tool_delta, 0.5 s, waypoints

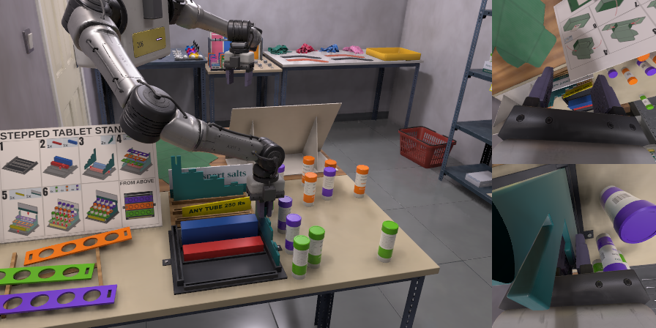R 61 595 969, 0 100 0, 97 0 22, 10. L -19 346 1444, 0 100 0, 92 0 -40, 60. Base. Camera 695, 1 42 91, 100 -2 0

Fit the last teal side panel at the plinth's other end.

R500500493500500500507 L500500500 B500500500
